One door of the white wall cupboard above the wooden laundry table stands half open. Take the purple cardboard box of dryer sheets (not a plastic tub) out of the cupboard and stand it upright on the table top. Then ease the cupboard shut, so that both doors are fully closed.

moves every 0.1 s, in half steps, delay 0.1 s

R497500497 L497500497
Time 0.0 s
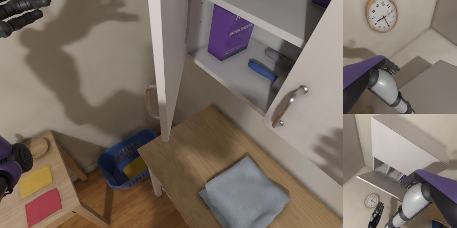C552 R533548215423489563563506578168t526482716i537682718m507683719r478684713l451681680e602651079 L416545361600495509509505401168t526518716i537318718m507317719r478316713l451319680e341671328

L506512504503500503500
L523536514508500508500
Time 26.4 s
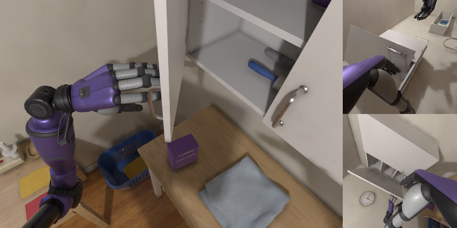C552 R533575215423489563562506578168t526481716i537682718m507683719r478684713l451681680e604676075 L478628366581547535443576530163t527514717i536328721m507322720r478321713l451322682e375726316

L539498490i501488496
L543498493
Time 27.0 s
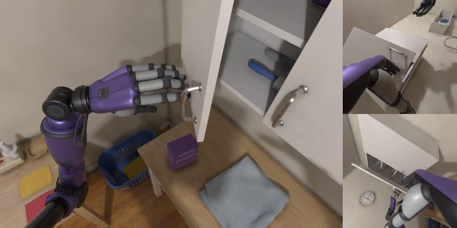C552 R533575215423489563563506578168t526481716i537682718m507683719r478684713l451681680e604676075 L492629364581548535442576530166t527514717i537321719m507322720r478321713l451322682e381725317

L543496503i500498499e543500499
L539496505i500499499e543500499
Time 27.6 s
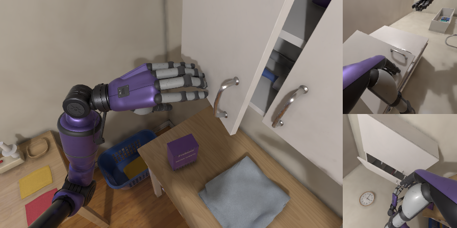C552 R533576215423489563563506578168t526481716i537682718m507683719r478684713l451681680e604676075 L507628366581548535442576530162t527514717i536329722m507322720r478321713l451322682e390723319

L523498508
L520498507
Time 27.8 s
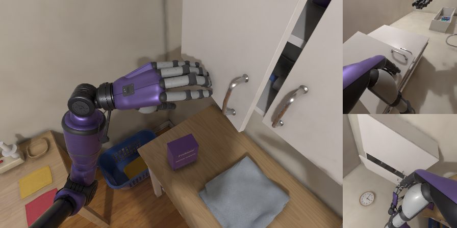C552 R533576215423489563563506578168t526481716i537682718m507683719r478684713l451681680e604676075 L510628367581548535442576530162t527514717i536330722m507322720r478321713l451322682e392722319

L517496508
L514498507
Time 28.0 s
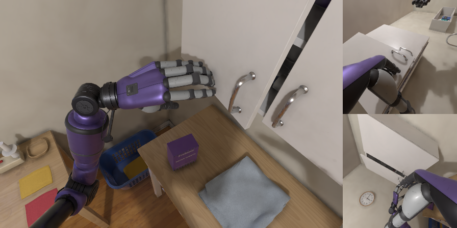C552 R533576215423489563563506578168t526481716i537682718m507683719r478684713l451681680e604676075 L512628368581547535443576530162t527514717i536330722m507322720r478321713l451322682e393722319

L513498505
L511498506
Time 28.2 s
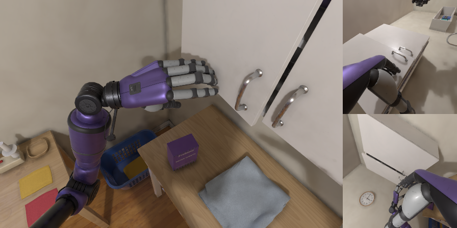C552 R533576215423489563563506578168t526481716i537682718m507683719r478684713l451681680e604676075 L514628369581547535443576530162t527514717i536330722m507322720r478321713l451322682e394721320

L511498506
L511498506
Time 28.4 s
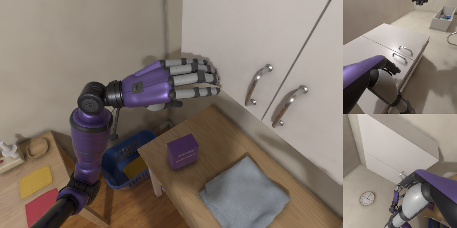C552 R533576215423489563563506578168t526481716i537682718m507683719r478684713l451681680e604676075 L516628370581547535443576530162t527514717i536330722m507322720r478321713l451322682e395721320

L511496506
L505496502
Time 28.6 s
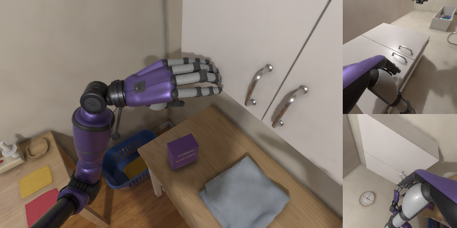C552 R533576215423489563563506578168t526481716i537682718m507683719r478684713l451681680e604676075 L517629371581547535443576530162t527514717i536330722m507322720r478321713l451322682e396721320

hold
hold
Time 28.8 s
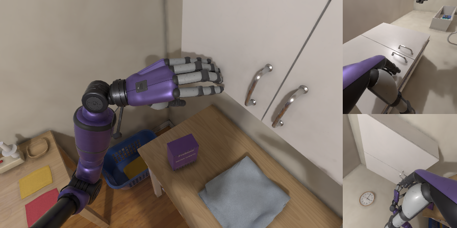C552 R534576215423489563563506578168t526481716i537682718m507683719r478684713l451681680e604676075 L519628371581547535443576530162t527514717i536330722m507322720r478321713l451322682e397720320

hold
hold
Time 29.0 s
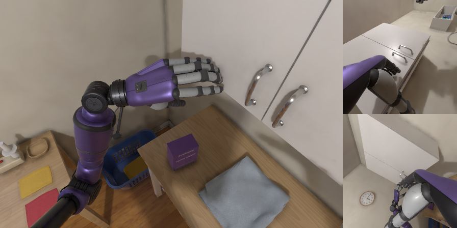C552 R533576215423489563562506578168t526481716i537682718m507683719r478684713l451681680e604676075 L518628371581547535443576530162t527514717i536330722m507322720r478321713l451322682e397721320

hold
hold
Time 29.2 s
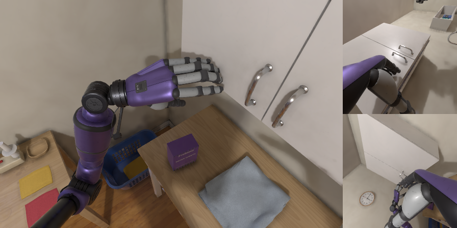C552 R534576215423489563563506578168t526481716i537682718m507683719r478684713l451681680e604676075 L518628371581547535443577530162t527514717i536330722m507322720r478321713l451322682e397721320

L495496498
hold
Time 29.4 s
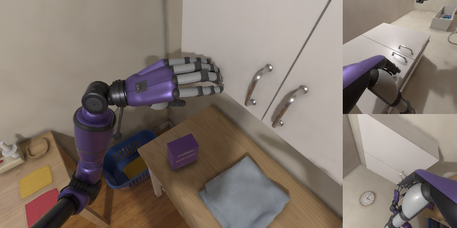C552 R533576215423489563562506578168t526481716i537682718m507683719r478684713l451681680e604676075 L518628371581547535443577530162t527514717i536330722m507322720r478321713l451322682e397721320

hold
hold
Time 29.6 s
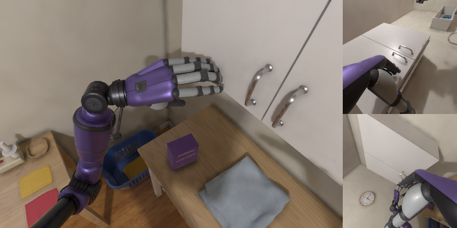C552 R533576215423489563562506578168t526481716i537682718m507683719r478684713l451681680e604676075 L518628371581547535443577530162t527514717i536330722m507322720r478321713l451322682e397721320

L476502480e504510489
L452506460e490522481
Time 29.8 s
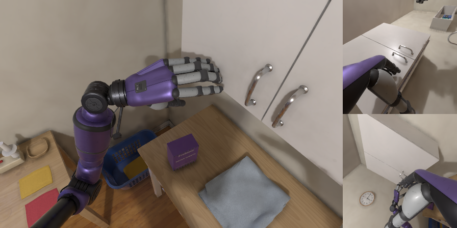C552 R533576215423489563562506578168t526481716i537682718m507683719r478684713l451681680e604676075 L518628371581547535443577530162t527514717i536330722m507322720r478321713l451322682e397721320

L432508442e474530474
L424512435e465530474
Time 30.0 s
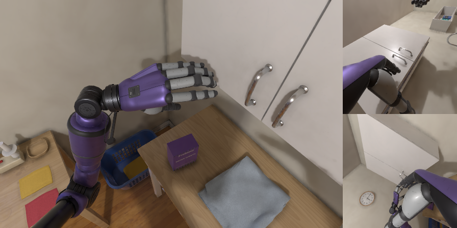C552 R533576215423489563562506578168t526481716i537682718m507683719r478684713l451681680e604676075 L512629366582546535444577530162t527514717i536330722m507322720r478321713l451322682e394724318

L426514434e463526475
L430514439e467520479
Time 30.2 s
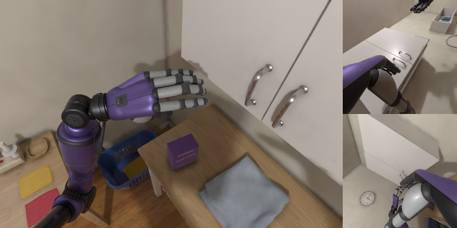C552 R533575215423489563562506578168t526481716i537682718m507683719r478684713l451681680e604676075 L503631359582545536444578530162t527514717i536330722m507322720r478321713l451322682e389728313

L443510448
L457508460
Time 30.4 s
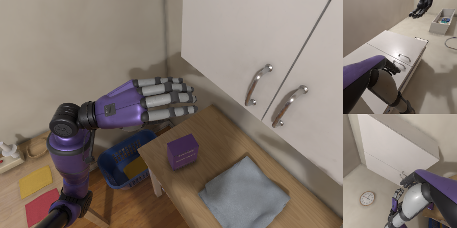C552 R534576215423489563562506578168t526481716i537682718m507683719r478684713l451681680e604676075 L496632352582544537445578530162t527514717i536330722m507322720r478321713l451322682e385732309

L477504477
hold
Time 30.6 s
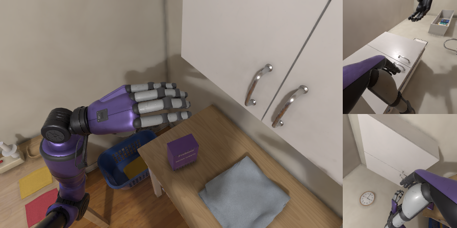C552 R533575215423489563562506578168t526481716i537682718m507683719r478684713l451681680e604676075 L492633349582544537444578530162t527514717i536330722m507322720r478321713l451322682e382734307

hold
L497498499
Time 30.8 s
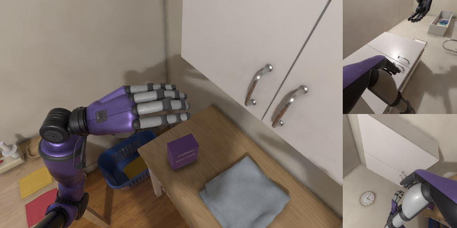C552 R533576215423489563563506578168t526481716i537682718m507683719r478684713l451681680e604676075 L492633348581546536444577530162t527514717i536330722m507322720r478321713l451322682e381734307

hold
hold
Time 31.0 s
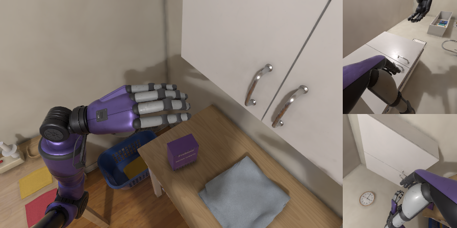C552 R534576215423489563563506578168t526481716i537682718m507683719r478684713l451681680e604676075 L492634349581546535443577530162t527514717i536330722m507322720r478321713l451322682e381733308

L495498498
hold
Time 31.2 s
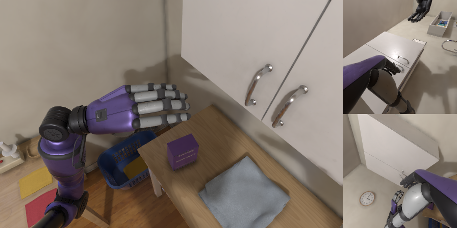C552 R533576215423489563563506578168t526481716i537682718m507683719r478684713l451681680e604676075 L492633348581547535443577530162t527514717i536330722m507322720r478321713l451322682e381733308

hold
hold
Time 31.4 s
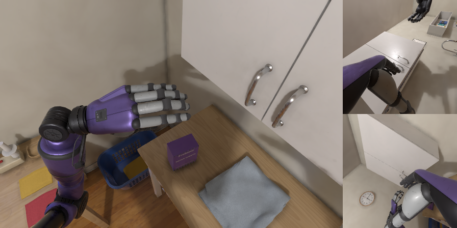C552 R534576215423489563563506578168t526481716i537682718m507683719r478684713l451681680e604676075 L491634348581547535443577530162t527514717i536330722m507322720r478321713l451322682e380733308

hold
hold
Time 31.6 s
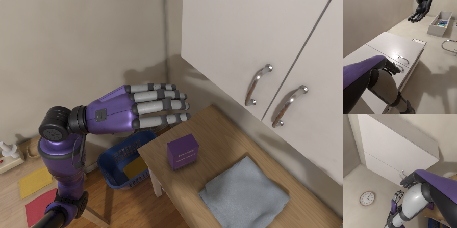C552 R533576215423489563562506578168t526481716i537682718m507683719r478684713l451681680e604676075 L491634348581547535443577530162t527514717i536330722m507322720r478321713l451322682e380733308

hold
hold
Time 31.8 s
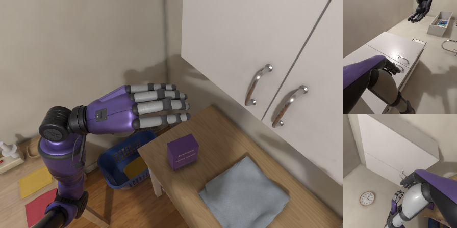C552 R533576215423489563562506578168t526481716i537682718m507683719r478684713l451681680e604676075 L491634348581547535443577530162t527514717i536330722m507322720r478321713l451322682e380733308

hold
hold
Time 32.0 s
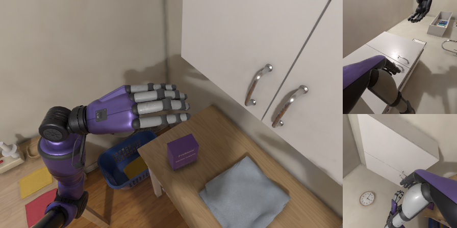C552 R533576215423489563562506578168t526481716i537682718m507683719r478684713l451681680e604676075 L491634348581547535443577530162t527514717i536330722m507322720r478321713l451322682e380733308

hold
hold
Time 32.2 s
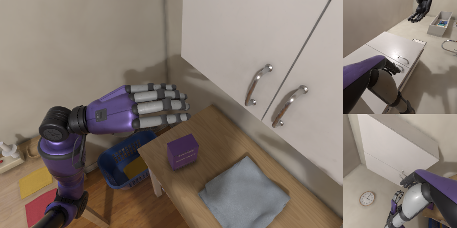C552 R533576215423489563562506578168t526481716i537682718m507683719r478684713l451681680e604676075 L491634348581547535443577530162t527514717i536330722m507322720r478321713l451322682e380733308

hold
hold
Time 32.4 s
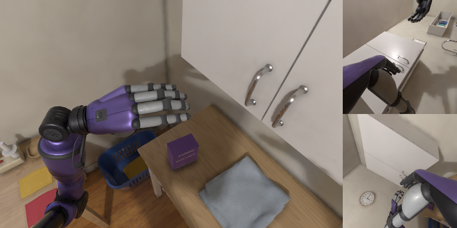C552 R533576215423489563562506578168t526481716i537682718m507683719r478684713l451681680e604676075 L491634348581547535443577530162t527514717i536330722m507322720r478321713l451322682e380733308

hold
hold
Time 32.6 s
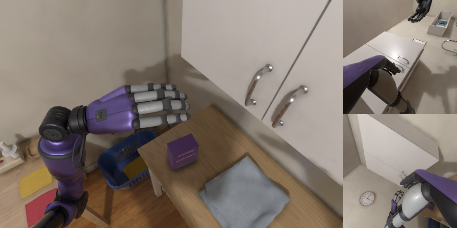C552 R533576215423489563562506578168t526481716i537682718m507683719r478684713l451681680e604676075 L491634348581547535443577530162t527514717i536330722m507322720r478321713l451322682e380733308

done
